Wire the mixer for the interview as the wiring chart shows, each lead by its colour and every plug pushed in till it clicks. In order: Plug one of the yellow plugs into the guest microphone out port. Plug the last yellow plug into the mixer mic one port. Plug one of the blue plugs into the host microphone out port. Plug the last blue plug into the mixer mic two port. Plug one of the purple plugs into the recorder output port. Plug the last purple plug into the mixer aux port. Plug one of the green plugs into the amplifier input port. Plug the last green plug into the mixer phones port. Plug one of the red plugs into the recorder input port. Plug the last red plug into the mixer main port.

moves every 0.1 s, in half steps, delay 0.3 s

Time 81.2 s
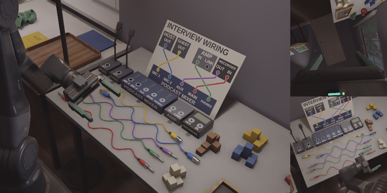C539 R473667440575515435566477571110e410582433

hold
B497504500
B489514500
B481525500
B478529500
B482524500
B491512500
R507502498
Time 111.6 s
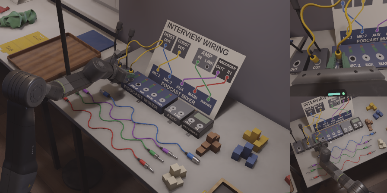C539 R492723559562553559569500427018e410660453

R499522497
R499528497
R499530497
R499530497
R499522497
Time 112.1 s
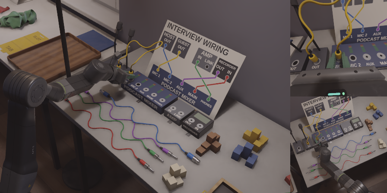C539 R492725559562552559569500428018e410661453

R499514497
R499506497
R499500497
R499494497
R499492497
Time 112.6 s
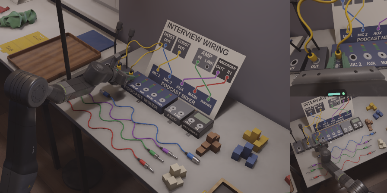C539 R492726559562552559569500428018e411661454

hold
hold
hold
hold
R499498497
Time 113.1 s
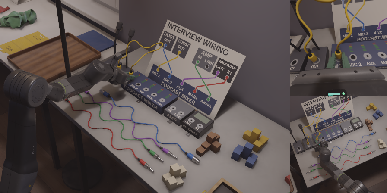C539 R492726559561554558569500428018e410661454

hold
R499498497500500500500
hold
hold
hold
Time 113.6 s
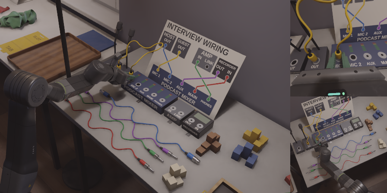C539 R492726559561553558569500427018e410661454

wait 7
R499498497500500500515
hold
hold
hold
hold
hold
hold
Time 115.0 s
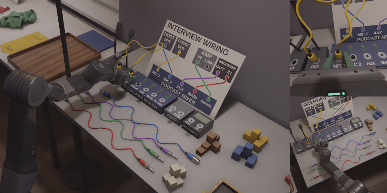C539 R492726559561554558569500428033e410661454

hold
R493488491
R484478484501502503500
R478470478501508509500
R475472474500514517500
R477480475500518525500
R479488480500518530500
R482492485500520530500
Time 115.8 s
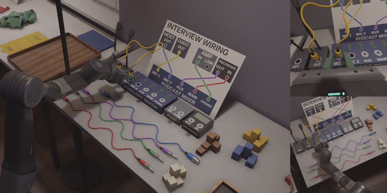C539 R489723556561555557567503426033e408659451

R484492486498522529500
R484494486498520531500
R483494488500520532500
R483494488500520530500
R483496488500520530500
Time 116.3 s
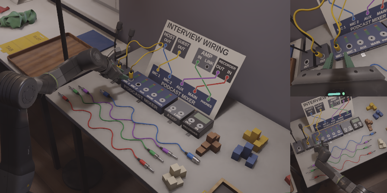C539 R484719551554570546549518415033e405658448

R481496489500522530500
R481496489498522529500
R481498489498520529500
R479500488500520530500
R479500488500520530500
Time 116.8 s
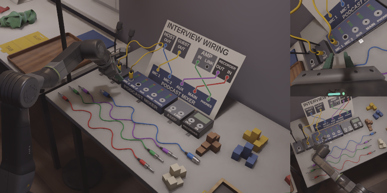C539 R479718548540584537525529408033e406658450

R479500488500520530500
R479502488500520530500
R479502488500520530500
R479504488500520532500
R480504491500520532500
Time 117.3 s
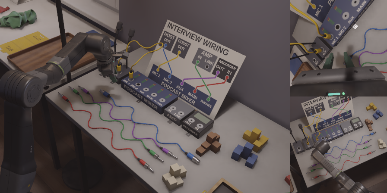C539 R473719546521593531497532405033e408659452

R480504491500520530500
R480506491498520529500
R482508492498520529500
R483510494500520530500
R485512495500522530500
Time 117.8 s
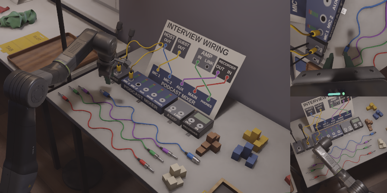C539 R467720543499596529470528409033e411661453

R487512495500522530500
R489514496500520530500
R491514497500520530500
R494514498502518526500
R496514499501514522500
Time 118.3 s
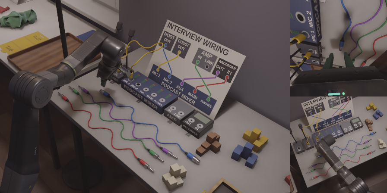C539 R463723542479593531446515417033e415662454

R496510499499510516500
R498506499499506510500
R498502499
R498500499502500501500
hold
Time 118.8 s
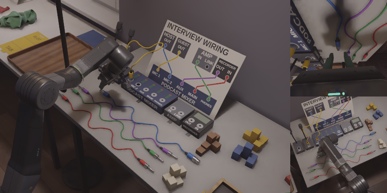C539 R462727542463586535432501427033e419663455

hold
R498508499
R498522499
R499534502500502500500
R499540502
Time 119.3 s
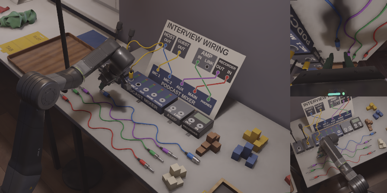C539 R462728542462585536431500427033e419663455

R498536499
R499530497
R501518498
R501510498
hold
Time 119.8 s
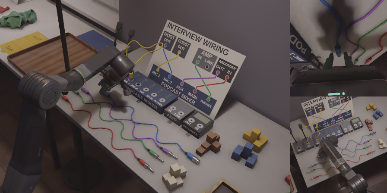C539 R461737543462585536431500428033e420664456

R498500499
R498498499502500501467
hold
hold
hold
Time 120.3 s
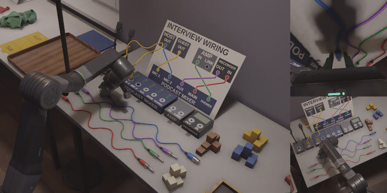C539 R461740543462585536431500428033e421665457

hold
hold
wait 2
R501486498
R501472498499498496500
R499462502500492487500
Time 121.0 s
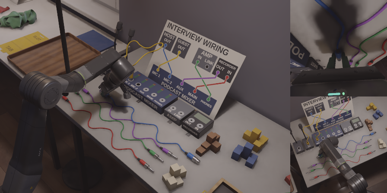C539 R461740543462585537431500428018e421665457

R500458506500486481500
R502460511500482475500
R503466516500480470500
R502470520500480468500
R501472522500480470500
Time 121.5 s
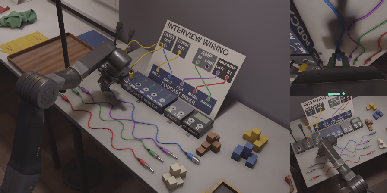C539 R462731544469589534437507423018e418664456

R500474523500480470500
R501478528500478470500
R500480530500478468500
R498482529502480469500
R498486529502480471500
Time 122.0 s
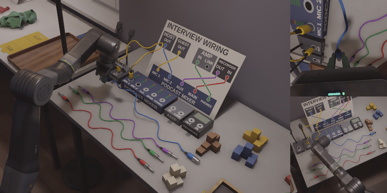C539 R462724550489595529458522412018e413663458

R498488529500480470500
R498490531500480470500
R496490530500480470500
R498492531500480468500
R496492530502478469500
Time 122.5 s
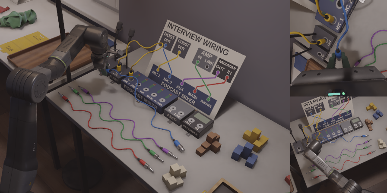C539 R462720559511595529484531406018e409664462

R496490530502478471500
R496490530502480471500
R496494530500480470500
R496494530500480468500
R496494530502480469500
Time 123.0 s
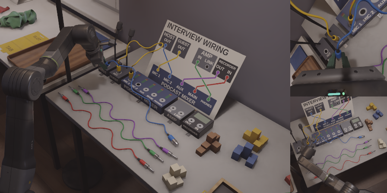C539 R462718568531589534512531406018e405665465

R496496528502480471500
R497496527500478470500
R497498527500478470500
R499500527502480469500
R500502525502480469500
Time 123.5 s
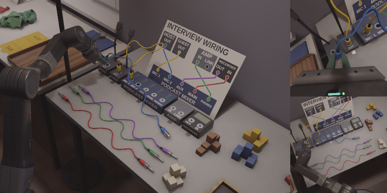C539 R460717577548578541538524411018e401666467

R500504523502480471500
R501506522502480471500
R504508520501482473500
R506508515501484479500
R507510511501488485500
